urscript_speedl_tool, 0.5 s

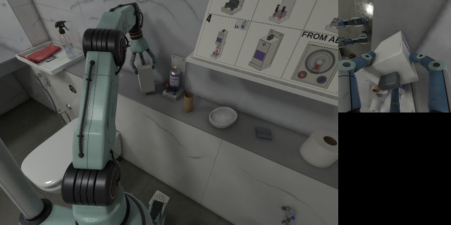R -126 497 822, 16 98 -11, 69 -4 72, 77, tips 0 -55 146, 38 23 146, -33 21 146. Base. Camera 642, 0 71 70, 100 0 0

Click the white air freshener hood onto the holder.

speedl(in_tool([-0.014, 0.008, -0.027, -0.02, 0.03, -0.19]), a=5)
rq_move(143)
set_thumb([0.000, 0.000, 0.000])
set_index([-0.001, 0.001, -0.002])
set_middle([-0.002, -0.002, -0.001])
set_base([0.000, 0.000, 0.000])
